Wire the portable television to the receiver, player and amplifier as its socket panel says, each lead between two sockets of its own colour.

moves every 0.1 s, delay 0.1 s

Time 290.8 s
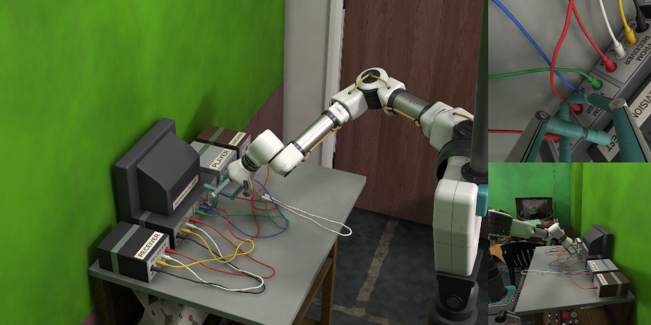C534 R473853714444581515421442521037t500553654i510496698m498490696e594767737

R496498504
R504500501
R508501500
R509501499
R506500500
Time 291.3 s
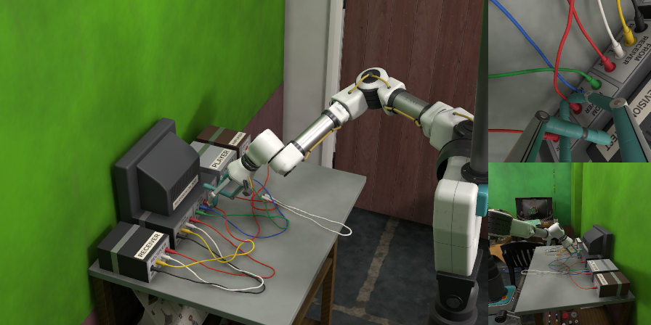C534 R473853714444581515422442521035t500553654i510499698m499492696e595767737

hold
hold
hold
R495496505
R490494508
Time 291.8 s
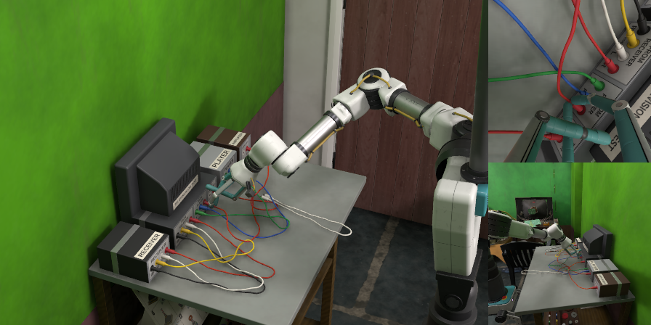C534 R475854714443581515422441521032t500553654i510504699m498497697e596768738

R484492510
R480491511e488494493
R482493510
R487494508
R497498505
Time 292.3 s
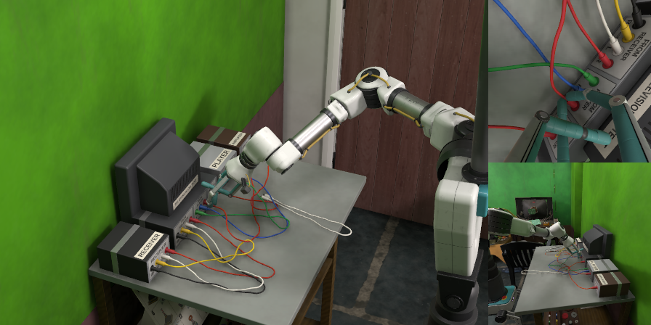C534 R471852715444582515421442521042t500553654i512492696m500486693e594766737

R505500501
R509502500
R511502498
R508501499
hold
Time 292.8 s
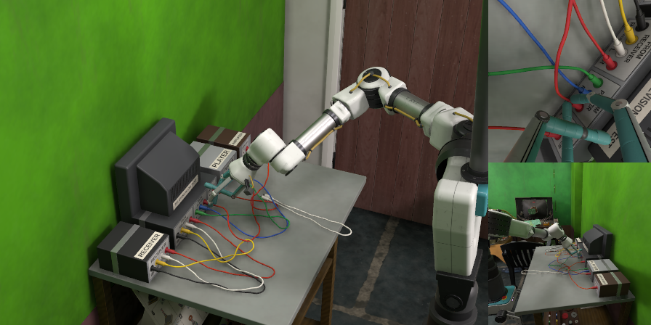C534 R474853715443581515422441521033t500553654i511503699m499497697e596767738

Rm502503498
Rm503504496
Rm504505495
Rm511504494
Rm517502494
